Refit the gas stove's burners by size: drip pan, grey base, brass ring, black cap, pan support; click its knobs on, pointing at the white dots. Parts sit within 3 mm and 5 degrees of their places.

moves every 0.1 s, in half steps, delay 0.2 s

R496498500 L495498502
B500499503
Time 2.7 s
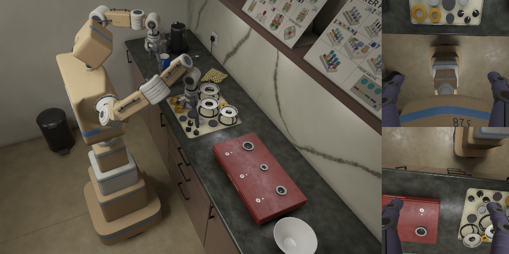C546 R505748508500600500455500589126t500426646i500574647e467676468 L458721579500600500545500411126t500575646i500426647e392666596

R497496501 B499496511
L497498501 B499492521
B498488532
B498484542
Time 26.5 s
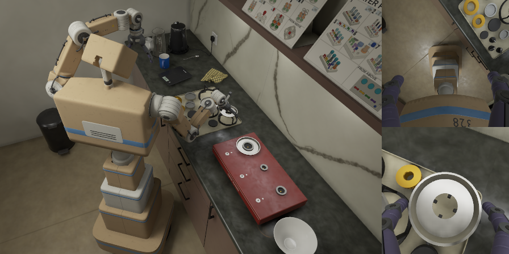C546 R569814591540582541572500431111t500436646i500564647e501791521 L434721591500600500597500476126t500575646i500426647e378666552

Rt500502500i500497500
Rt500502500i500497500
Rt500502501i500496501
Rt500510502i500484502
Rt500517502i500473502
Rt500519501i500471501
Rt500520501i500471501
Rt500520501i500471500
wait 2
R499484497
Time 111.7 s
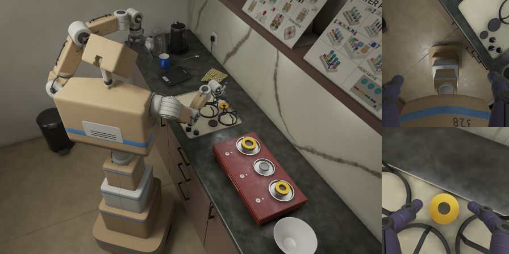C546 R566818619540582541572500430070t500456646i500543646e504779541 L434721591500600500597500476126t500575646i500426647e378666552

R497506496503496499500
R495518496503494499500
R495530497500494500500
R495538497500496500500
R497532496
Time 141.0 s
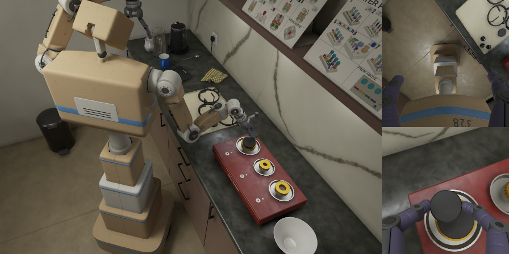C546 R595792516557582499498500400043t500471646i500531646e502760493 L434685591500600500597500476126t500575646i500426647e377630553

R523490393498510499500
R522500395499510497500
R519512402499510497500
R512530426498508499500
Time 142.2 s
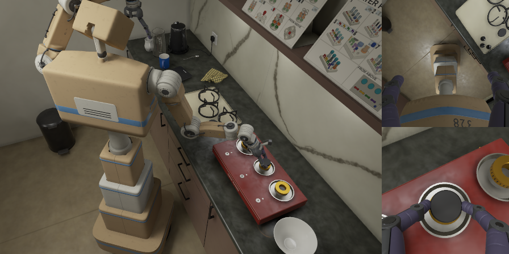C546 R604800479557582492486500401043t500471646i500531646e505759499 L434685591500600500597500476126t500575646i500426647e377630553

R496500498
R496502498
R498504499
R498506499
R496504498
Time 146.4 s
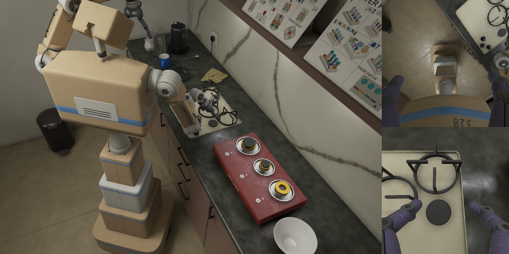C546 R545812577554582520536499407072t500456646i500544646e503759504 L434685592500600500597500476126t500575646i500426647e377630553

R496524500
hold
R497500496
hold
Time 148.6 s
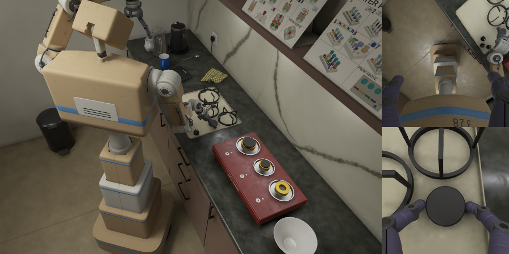C546 R543830578553582521537499407059t500463646i500538647e493761507 L434685591500600500597500476126t500575646i500426647e377630553

Rt500514497i500477495
Rt500516497i500475495
Rt500517496i500475494
hold
hold
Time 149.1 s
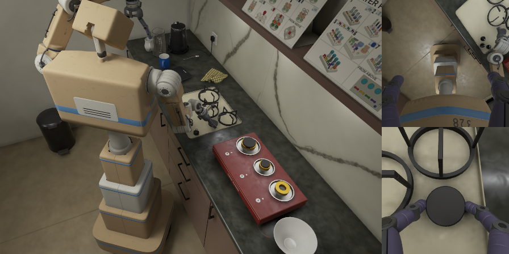C546 R543830578553582521537499407056t500464646i500536646e493761507 L434685591500600500597500476126t500575646i500426647e377630553

R498484499
R498468499
R499444497
R499422497e535494488
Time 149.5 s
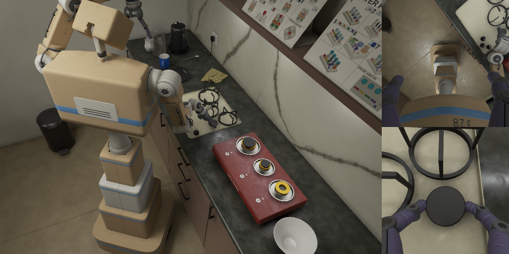C546 R543827578553582521537499407056t500464646i500536646e494761506 L434685591500600500597500476126t500575646i500426647e377630553

R502402496e558484495
R506394492500502500500e581472504
R519402476500506500500e599458502
R535422455500512500500e604448488
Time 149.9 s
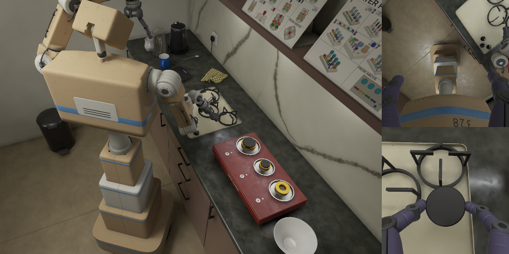C546 R544808577553582521537500407056t500464646i500536646e506758504 L434685591500600500597500476126t500575646i500426647e377630553

R551440436500518500500e582454469
R561458425500520500500e546470456
R563476420498522499500e512492448
R565486416498524499500e489508450
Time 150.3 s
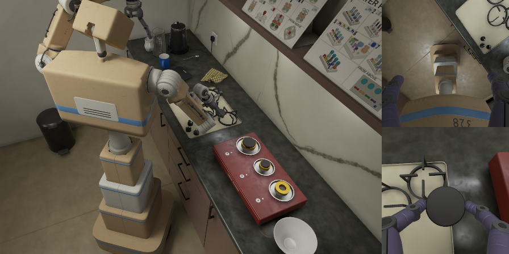C546 R555796565555582516526501404056t500464646i500536646e523749497 L434685591500600500597500476126t500575646i500426647e377630553

R564492418498522499500e473518460
R565494416499522497500e463524471
R564496413499522497500e456526481
R562496413499522497500e453526491
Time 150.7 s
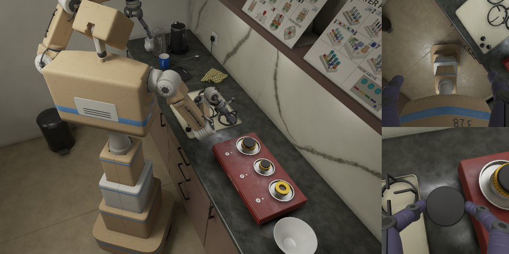C546 R570794547556583506510500401056t500464646i500536646e518752487 L434685591500600500597500476126t500575646i500426647e377630553

R559498411499522497500e455526501
R558498408499520497500e459522511
R553496408498520499500e467518517
R552496407498520499500e476512522
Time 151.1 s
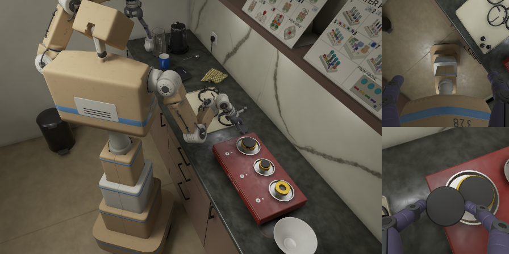C546 R583794527557582497495500400056t500464646i500536646e507757486 L434685591500600500597500476126t500575646i500426647e377630553

R552496407499518497500e486508524
R549496404499516497500
R544498404498516499500
R542498405498516499500
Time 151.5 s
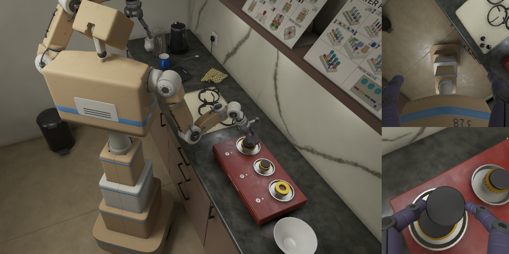C546 R595794506556582490482500402056t500464646i500536646e503759491 L434685591500600500597500476126t500575646i500426647e377630553

R543496403501516498500
R538496403501514498500
R537496400499514497500
R537494400498514499500
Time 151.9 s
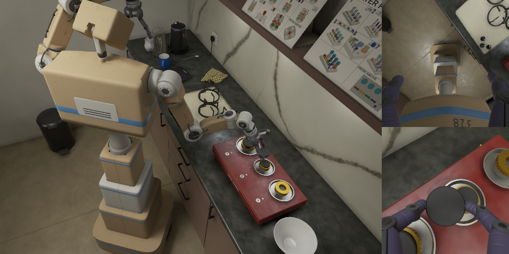C546 R604794485554582484470500404056t500464646i500536646e508758495 L434685591500600500597500476126t500575646i500426647e377630553

R536494399500512500500
R533496400499510497500e544472477
R531500404499510497500e545470471
R529504408498510499500
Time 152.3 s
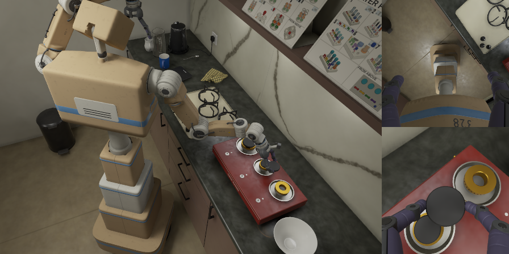C546 R613794463553582478462500408056t500464646i500536646e517753492 L434685591500600500597500476126t500575646i500426647e377630553

R524512423500508500500
R517514442
R508516466499502497500
R502512487
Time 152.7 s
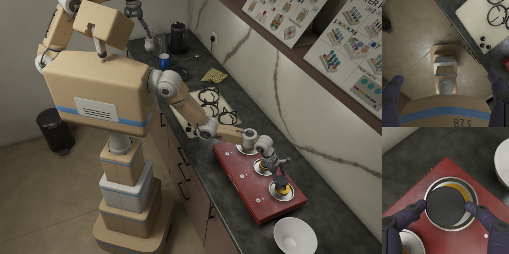C546 R619798445551582476457500410056t500464646i500536646e526746486 L434685591500600500597500476126t500575646i500426647e377630553

R497506496
hold
hold
hold
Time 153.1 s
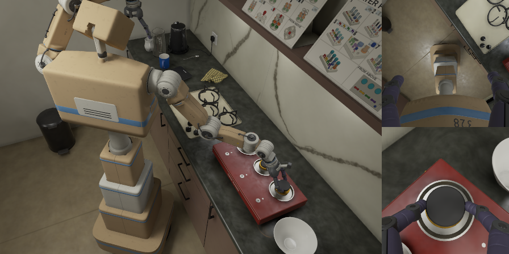C546 R619800444552582475456500410056t500464646i500536646e526745485 L434685592500600500597500476126t500575646i500426647e377630553

R498498499
R497500501
R496502500
R496504500
R496504500
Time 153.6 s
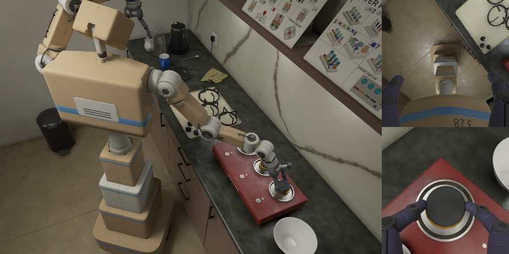C546 R619801444552582475456500410056t500464646i500536646e526745485 L434685591500600500597500476126t500575646i500426647e377630553

R496504498
R496504498t500509499i500487498
Rt500501500i500499500
Rt500498500i500502500
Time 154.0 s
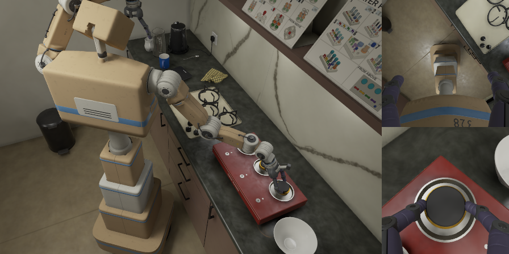C546 R619803444552582475456500410056t500464646i500536646e527745485 L434685591500600500597500476126t500575646i500426647e377630553

Rt500496500i500504500
Rt500494500i500505500
Rt500494500i500505500
Rt500497500i500503500
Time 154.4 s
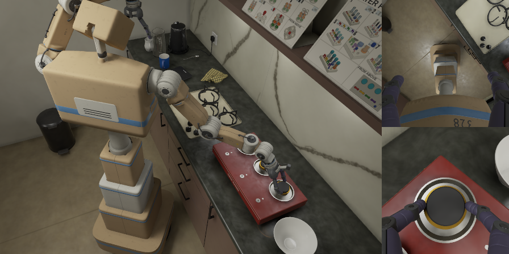C546 R619803444552582475456500410064t500460646i500540647e527745485 L434685591500600500597500476126t500575646i500426647e377630553

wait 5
R496496500
hold
hold
hold
R496484500
R494470504t500505500i500495500
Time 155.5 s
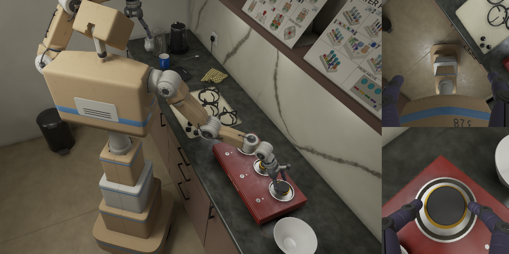C546 R619803444552582475456500410070t500457646i500543647e526745485 L434685591500600500597500476126t500575646i500426647e377630553

R487456523500498500500
R481446544500496500500t500505500i500495500
R471452568500494500500i500496500
R466468588500492500500t500508499i500489498
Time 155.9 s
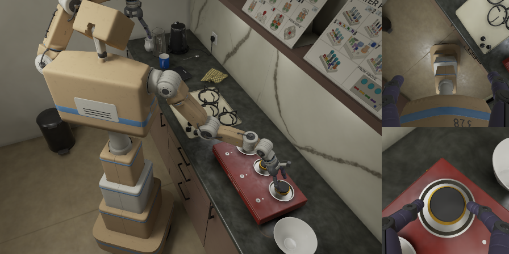C546 R618796448552582475457500410062t500461646i500539647e523748488 L434685591500600500597500476126t500575646i500426647e377630553

R463484600502488501500t500504500i500495500e457528515
R463494600501486503500t500499500i500501500e457526510
R460500601500486500500t500496501
R460502601500486500500
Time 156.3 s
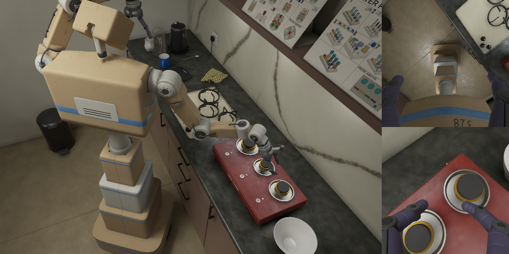C546 R611791468554582479464500407049t500466646i500532646e513755492 L434685592500600500597500476126t500575646i500426647e377630553

R462502602502484501500t500499500
R462502602502484501500
R461504599502484501500
R462502602500482500500
